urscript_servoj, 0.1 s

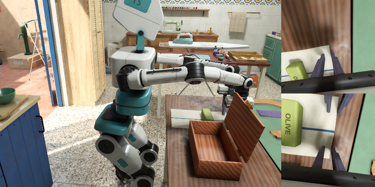R joints 104 7 -126 51 -54 73 -60, 601 -105 13, -1 4 -100, 100 6 0, 24. L joints 85 9 -80 53 87 -87 -43, 592 38 15, 1 -16 -99, 100 7 0, 24. Torso joints 255. Base. Camera 271 -1175 620, -15 91 -39, 99 17 1
servoj([1.8143, 0.1271, -2.2026, 0.8871, -0.9483, 1.2787, -1.0477]) # right
rq_move(207) # right
servoj([1.4757, 0.1530, -1.4025, 0.9182, 1.5128, -1.5230, -0.7521]) # left
rq_move(206) # left
set_torso([0.255])
set_base([0.000, 0.000, 0.0000])

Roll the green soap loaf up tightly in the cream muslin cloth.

servoj([1.8084, 0.1269, -2.2042, 0.8865, -0.9496, 1.2728, -1.0489]) # right
rq_move(254) # right
servoj([1.4704, 0.1523, -1.4046, 0.9159, 1.5111, -1.5179, -0.7537]) # left
rq_move(254) # left
set_base([0.000, 0.000, -0.0001])
